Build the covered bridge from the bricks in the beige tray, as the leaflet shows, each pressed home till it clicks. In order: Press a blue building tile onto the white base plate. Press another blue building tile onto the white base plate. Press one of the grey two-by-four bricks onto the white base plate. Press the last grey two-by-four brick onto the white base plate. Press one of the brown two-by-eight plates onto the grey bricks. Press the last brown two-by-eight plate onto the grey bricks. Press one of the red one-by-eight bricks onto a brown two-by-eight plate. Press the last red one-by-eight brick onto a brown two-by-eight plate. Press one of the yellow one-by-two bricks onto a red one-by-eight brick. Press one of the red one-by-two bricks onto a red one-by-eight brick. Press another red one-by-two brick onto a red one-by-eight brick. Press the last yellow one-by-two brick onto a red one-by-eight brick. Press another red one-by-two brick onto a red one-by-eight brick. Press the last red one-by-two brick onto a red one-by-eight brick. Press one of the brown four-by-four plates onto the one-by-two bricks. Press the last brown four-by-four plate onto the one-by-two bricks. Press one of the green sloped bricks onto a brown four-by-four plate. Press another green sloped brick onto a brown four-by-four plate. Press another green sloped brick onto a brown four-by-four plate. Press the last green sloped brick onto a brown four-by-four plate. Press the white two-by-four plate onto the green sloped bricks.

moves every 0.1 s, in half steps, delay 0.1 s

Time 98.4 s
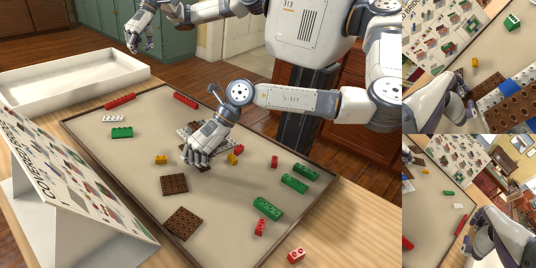C536 R449585483499600500442500419015t518526606i517568607m506544574r490540566l479540559e481576574 L503628388500600500584500554010t517471607i518435608m506456575r490460566l478461560e605574382

hold
L500502500
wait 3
Lt500495500i500505500
hold
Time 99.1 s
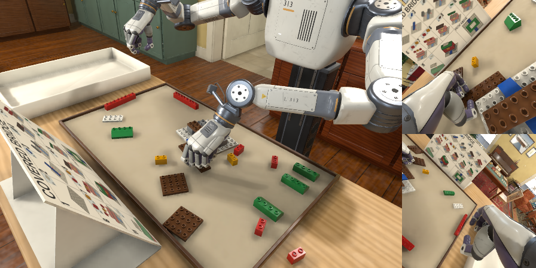C536 R449585483499600500442500419015t518526606i517568607m506544574r490540566l479540559e481576574 L503628388500600500584500554010t517471607i518435608m506456575r490460566l478461560e605575382

Li500505500
Lt500500499i500502499
Lt501498498i501503498m500500498r500500498l501499498
Lt501499498m500500497r500500497
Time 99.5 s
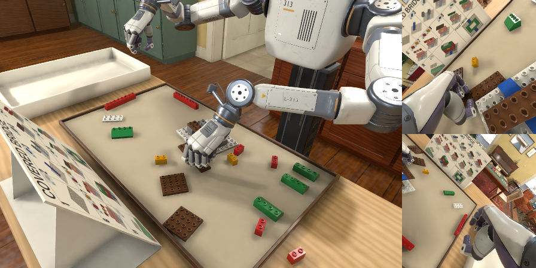C536 R449585483499600500442500419015t518526606i517568607m506544574r490540566l479540559e481576574 L503628388500600500584500554007t517469607i518437608m506456574r490460566l478461560e605575382

Lt500497499m500500497l501500497
Lm500500497r500500497l500500498
Lm500500497l500500498
Lm500500497l500499498
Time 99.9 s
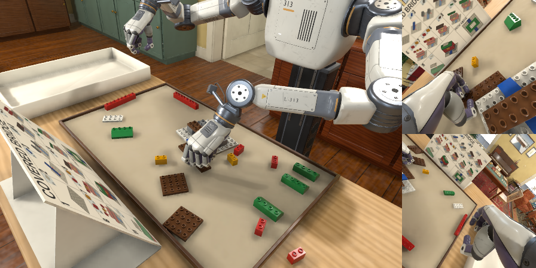C536 R449585483499600500442500419015t518526606i517568607m506544574r490540566l479540559e481576574 L503628388500600500584500554007t517469607i518437608m506456570r490460562l479460556e605575382

Lr499499499
L500498500
L500494500
L500486500
L500474500
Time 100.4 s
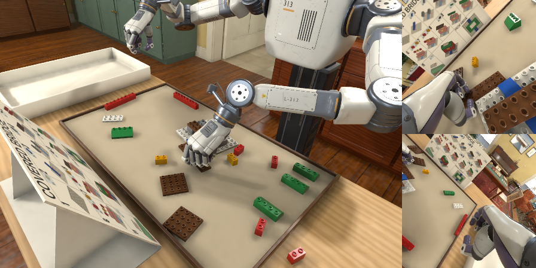C536 R449585483499600500442500419015t518526606i517568607m506544574r490540566l479540559e481576574 L503627388500600500584500554007t517469607i518437608m506456568r490459561l479460555e605574382

L500464500
L501446504
L506436513e499468490
L519448539e505474490
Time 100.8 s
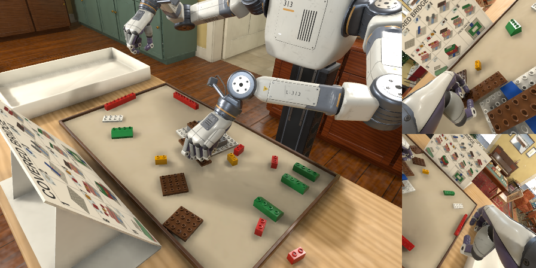C536 R449585483499600500442500419015t518526606i517568607m506544574r490540566l479540559e481576574 L503619388500600500584500554007t517469607i518437608m506456568r490459561l479460555e605570380

L531468567
L538488584
L539496586500498500500t501497498i500503499r500499499l500500499
L540504580t501496498i500504499m500500499r500499498
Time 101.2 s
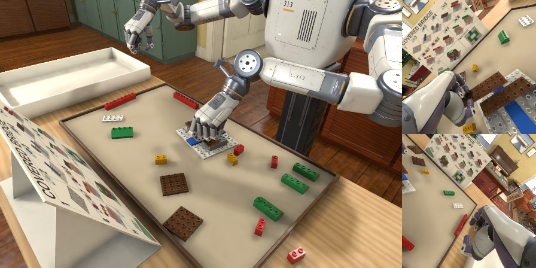C536 R449585483499600500442500419015t518526606i517568607m506544574r490540566l479540559e481576574 L509613401500600500584500555007t517469607i518438608m506456568r490459561l479460555e606570380

L535508571m500499498l500500498
L523514549t501495498i501505498m500500497r500499498l500499498e496508504
L511520527i501504498m500500497r500499498
L504518510t500498499i500503499m500500499
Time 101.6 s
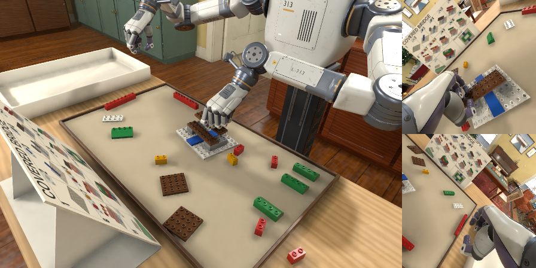C536 R449585483499600500442500419015t518526606i517568607m506544574r490540566l479540559e481576574 L515615413500600500583501555007t518469607i518438608m506456566r490458559l478459553e606572381

L501512504m500500501r500500501l501501501
Lm500500502
L500502500m500500502r500501502l501501502
hold
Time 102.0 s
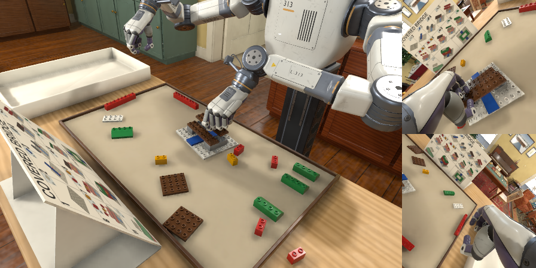C536 R449585483499600500442500419015t518526606i517568607m506544574r490540566l479540559e481576574 L516617414500600500583500555007t517469607i518438609m506456567r490458559l479460554e606573381

hold
L501510499
L503520497501502501500
L504524496500502503500
L503518497500502503500
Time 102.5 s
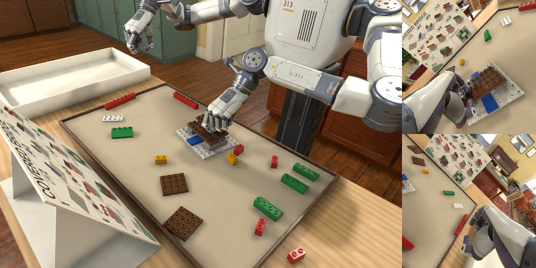C536 R449585483499600500442500419015t518526606i517568607m506544574r490540566l479540559e481576574 L516619414500600500584500554007t517469607i518438609m506456567r490459560l479460555e607574381

L500510497
L497506497
L496506496t500497499i501503499
L494506497i501504498r500500499l500500499
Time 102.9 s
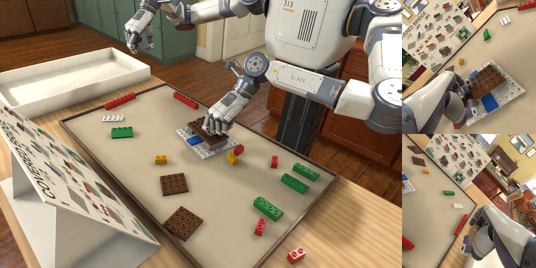C536 R449585483499600500442500419015t518526606i517568607m506544574r490540566l479540559e481576574 L516621414498600500584501554007t518469607i518438608m506456567r490459560l479460555e608575381

L496506496t500496498m500500499r500499498l500499499
Lt500495498i501505498m500500498l500499498
L499504499500500500500m500500497r500499498
Lr500499498l500499498
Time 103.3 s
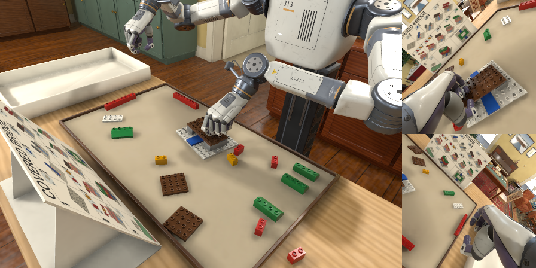C536 R449585483499600500442500419015t518526606i517568607m506544574r490540566l479540559e481576574 L515621413498600500584501554007t518469607i518438608m506456566r490458558l478459553e608575381

Lm500499498r500499498
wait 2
Lt500497499i500503499
Lt501500500i500501500m500501501
Lt500502500i500498500
Lt500505501i500495500
Lt500505500
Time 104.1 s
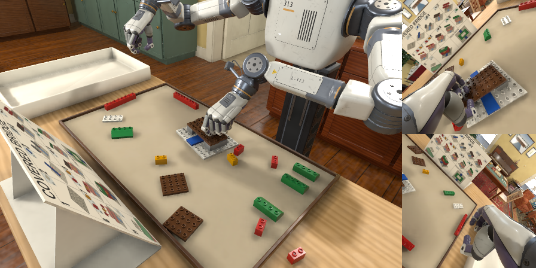C536 R449585483499600500442500419015t518526606i517568607m506544574r490540566l479540559e481576574 L515621413498600500584501554009t518470606i518437608m506456564r490457556l478458551e608575381

hold
Lt500503500i500497500
Li499497501
L500498500t499502501i499497501
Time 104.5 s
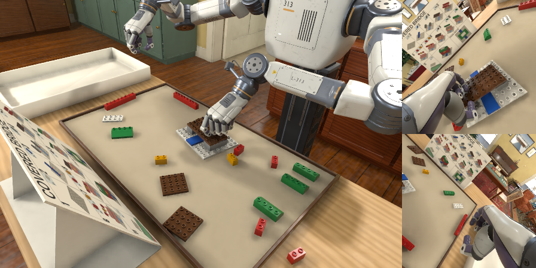C536 R449585483499600500442500419015t518526606i517568607m506544574r490540566l479540559e481576574 L515621413498600500584501554015t518475606i518433607m506456564r490457556l478458551e608575381

L500490500t499501500i499497501
L500488508495500507500t500499500r500500501l500500501
L500492527486498518500i500500499m500501505r500500503l500500503
L501502543480496526500i500501500m500500506r500502505l501502505
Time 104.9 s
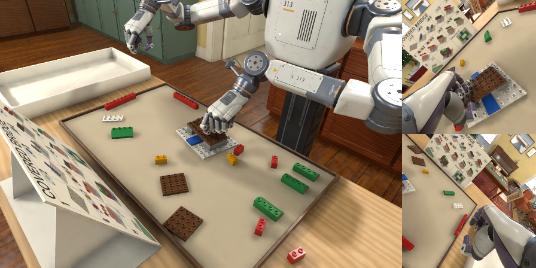C536 R449585483499600500442500419015t518526606i517568607m506544574r490540566l479540559e481576574 L515619415493600496584508554016t517475606i517431608m506456565r490457558l478458552e608576381

L500504548477496531500m500501507r500501503l501503504e486530518
L498508540483496526500m500500505r500502505l501502503
L499512523491498514500m500500504r500501504l500501503
L500522506r500502503l500500502
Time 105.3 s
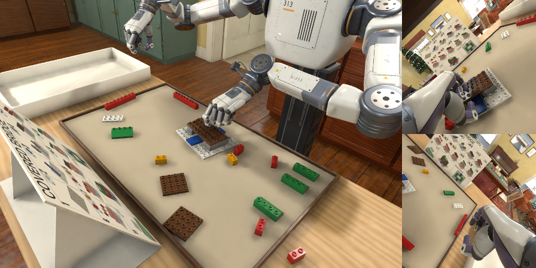C536 R449585483499600500442500419015t518526606i517568607m506544574r490540566l479540559e481576574 L515621422478596485579527554015t517474606i517432608m506457573r490459564l479461557e606581384

L500530500r500500502l500500502
L500536500
L503542500i500500501r500500501
L501544499
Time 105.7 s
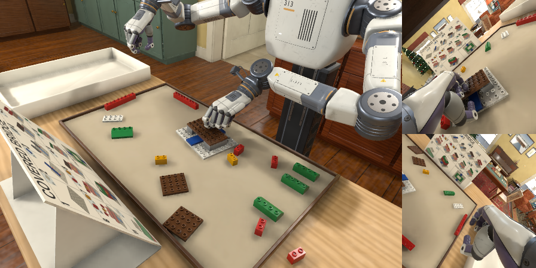C536 R450585484499600500442499419015t518526606i517568607m506544574r490540566l479540559e481576574 L514624422475596484579530554015t517474606i517431605m506457574r490460566l478461559e606583385

L501540499i500501504
L503540500i499500506
Li499501506
Li499501507
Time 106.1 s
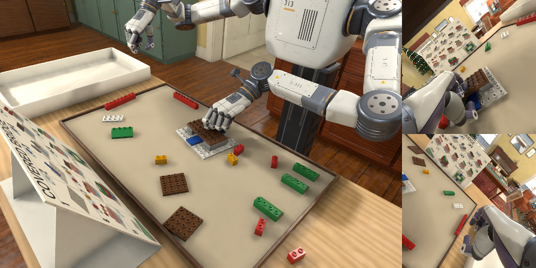C536 R450585484499600500442499419015t518526606i517568607m506544574r490540566l479540559e481576574 L514624422474595483578531554015t517474606i518432603m506457574r490460566l478461559e607584386

Li499501508
hold
L503536500i499500509
L503520500i499499510e496496498
L500502500e492488497
L500496500i499499508e492488497
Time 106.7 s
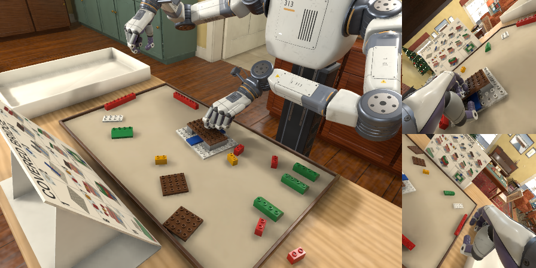C536 R450585484499600500442499419015t518526606i517568607m506544574r490540566l479540559e481576574 L514623422475595484579530554014t517474606i517433608m506457574r490460566l478461559e606583385

L499492499e494490497
L499482499503500492500i499496503e493486495
L497472497506500489500e489478494
L497466497508500488500i500499498e486472494
